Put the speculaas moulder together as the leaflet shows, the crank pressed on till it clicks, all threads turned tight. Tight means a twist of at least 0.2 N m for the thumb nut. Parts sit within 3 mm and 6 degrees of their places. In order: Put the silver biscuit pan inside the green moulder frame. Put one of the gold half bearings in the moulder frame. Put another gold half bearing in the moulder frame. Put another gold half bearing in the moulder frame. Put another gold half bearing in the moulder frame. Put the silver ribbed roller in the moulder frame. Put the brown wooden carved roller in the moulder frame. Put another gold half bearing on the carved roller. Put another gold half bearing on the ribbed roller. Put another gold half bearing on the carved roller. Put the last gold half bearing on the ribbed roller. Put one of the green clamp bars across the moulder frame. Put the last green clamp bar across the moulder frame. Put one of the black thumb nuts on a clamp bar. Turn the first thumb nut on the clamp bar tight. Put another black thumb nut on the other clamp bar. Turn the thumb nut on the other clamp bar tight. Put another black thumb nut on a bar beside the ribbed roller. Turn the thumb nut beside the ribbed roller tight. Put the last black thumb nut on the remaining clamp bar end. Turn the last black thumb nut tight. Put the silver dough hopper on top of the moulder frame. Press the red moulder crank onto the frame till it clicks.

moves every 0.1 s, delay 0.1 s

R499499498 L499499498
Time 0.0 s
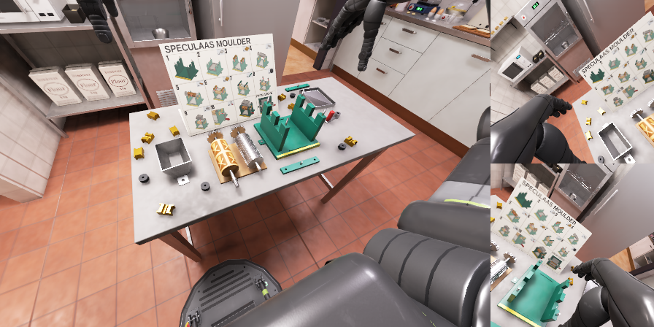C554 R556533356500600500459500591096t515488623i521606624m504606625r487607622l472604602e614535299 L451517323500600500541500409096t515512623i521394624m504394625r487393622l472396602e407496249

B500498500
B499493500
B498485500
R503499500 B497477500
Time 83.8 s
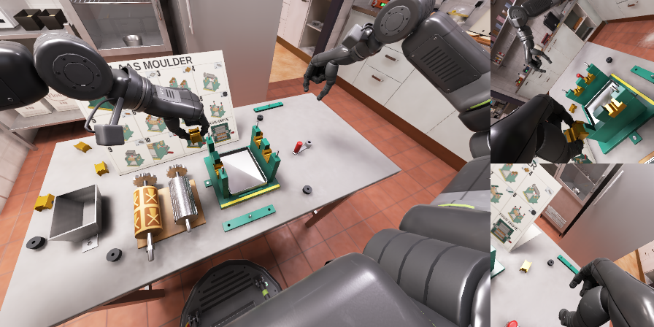C554 R554563369500600500445500583024t515520625i515573626m506544574r490540566l479540559e618541295 L474571325503597525407513464010t515470624i516436625m506455563r489457556l478458551e390521253

L521512501500496499500
R499499498 L507517499
L500511499
hold
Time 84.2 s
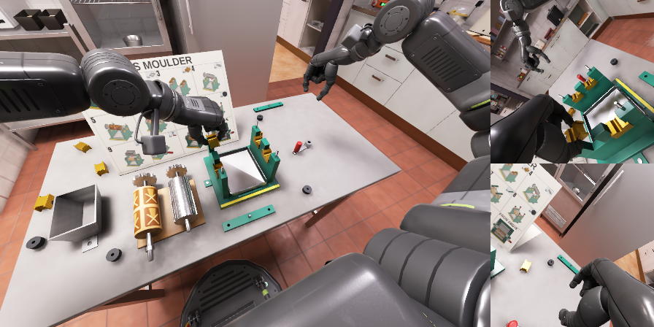C554 R554563369500600500445500583024t515520625i515573626m506544574r490540566l479540559e618541295 L481577326503597524409513460010t515470624i516436625m506455563r489457556l478458551e397517258

hold
hold
L497499498
L494500497500499500500
hold
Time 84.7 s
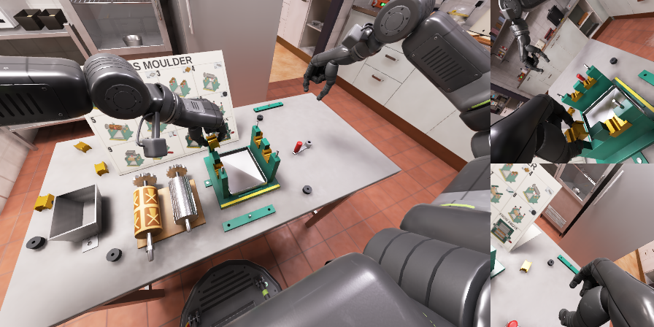C554 R554563369500600500445500583024t515520625i515573626m506544574r490540566l479540559e618541295 L481577326503597525409513460010t515470624i516436625m506455563r489457556l478458551e397518258

hold
hold
hold
L499499498
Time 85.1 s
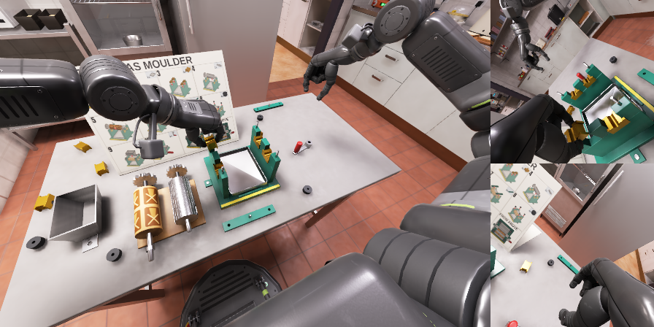C554 R554563369500600500445500583024t515520625i515573626m506544574r490540566l479540559e618541295 L480578325503597524410513459010t515470624i516436625m506455563r489457556l478458551e396518257

L499501498499500499500
L499502498
L500503499
L500502499
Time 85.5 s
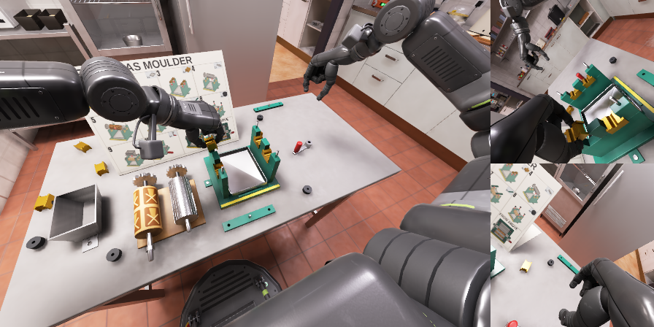C554 R554563369500600500445500583024t515520625i515573626m506544574r490540566l479540559e618541295 L480578325504597524410514459010t515470624i516436625m506455563r489457556l478458551e396519258

L501501500
hold
L500499501
hold
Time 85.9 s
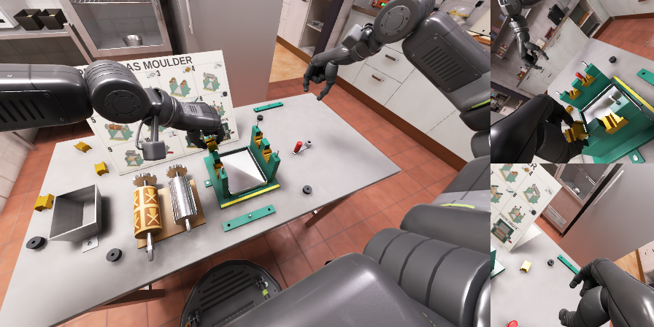C554 R554563369500600500445500583024t515520625i515573626m506544574r490540566l479540559e618541295 L480579326504597523410514459010t515470624i516436625m506455563r489457556l478458551e396519258

L499499500
L499500500
hold
L499501499
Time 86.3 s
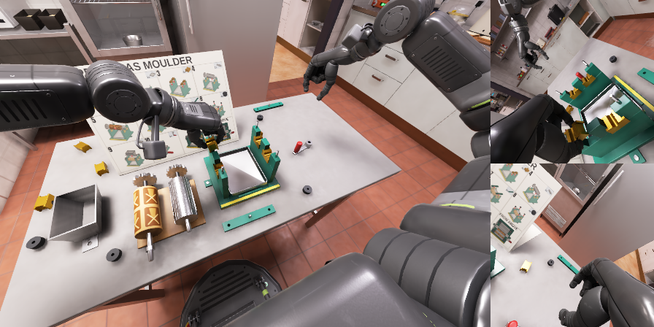C554 R554563369500600500445500583024t515520625i515573626m506544574r490540566l479540559e618541295 L480580326504597523410514459010t515470624i516436625m506455563r489457556l478458551e396520259

L499501498
L500503498501500503500
L501503498503500507500
L502504497504501511500
